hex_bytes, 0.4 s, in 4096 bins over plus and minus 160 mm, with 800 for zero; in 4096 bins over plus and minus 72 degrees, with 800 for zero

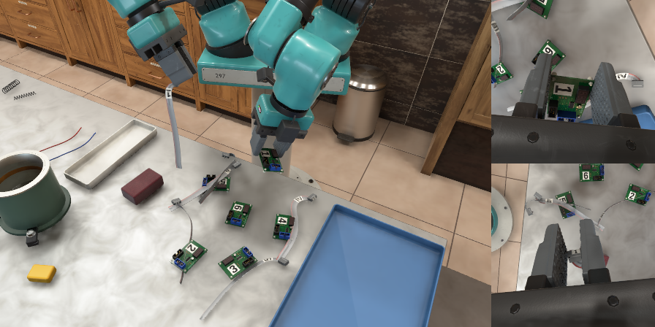R -113 331 586, 48 84 -26, -19 -19 -96, 16. L 38 470 550, -32 95 5, 93 30 21, 39. Camera 1395, -1 68 73, 100 1 0

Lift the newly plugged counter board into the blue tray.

800800800800800800EB97BC6B868B8FA8C938DB92
